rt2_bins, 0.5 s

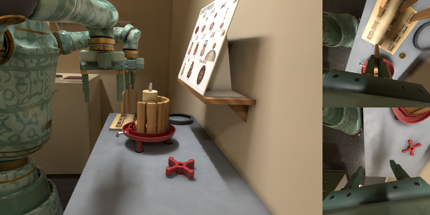R 394 -227 230, 4 -12 -99, 95 30 0, 76. L 452 146 202, 0 0 -100, 98 21 0, 11. Base. Camera 485 -851 362, 10 96 -24, 99 -10 4

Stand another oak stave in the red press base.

0 128 128 128 128 128 128 79 122 38 141 127 128 175 255 128 128 128
